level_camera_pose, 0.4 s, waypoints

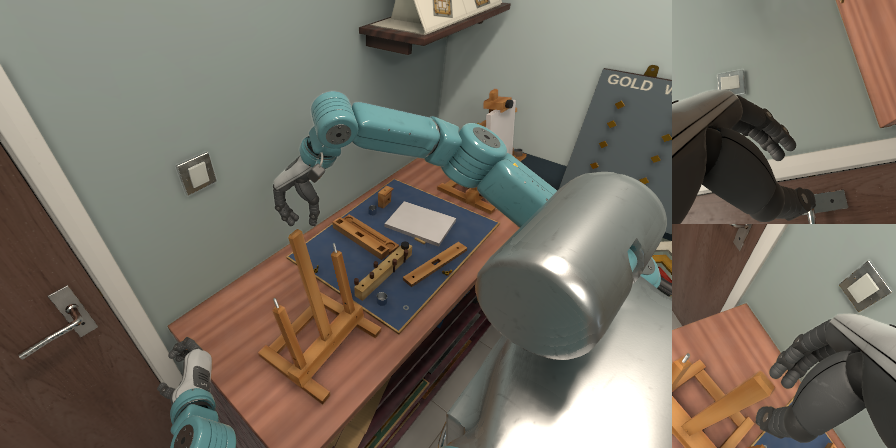R -94 483 604, 12 99 -10, -89 16 43, 30, tips 15 25 124, 24 70 126, 7 70 125. L -346 665 391, -81 48 33, -23 25 -94, 41, tips 15 -19 125, 23 -75 126, 6 -75 126. Base. Camera 1696, -4 64 77, 100 6 0
R477621401512599490411516543030t500500500i500500500m500500500 L413666348419548533477525406041t500500500i500500500m500500500 B500500500

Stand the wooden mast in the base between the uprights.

R476622401512599490411515543030 L414666348419548533477525406042t500501500i500499500
